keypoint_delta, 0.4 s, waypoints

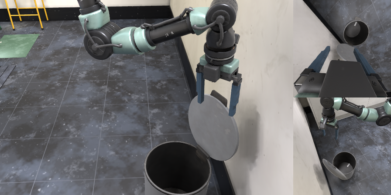R 179 433 532, 10 99 1, -74 7 66, 80. Camera 1138, 0 61 79, 100 0 0

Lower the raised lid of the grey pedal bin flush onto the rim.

R500558500
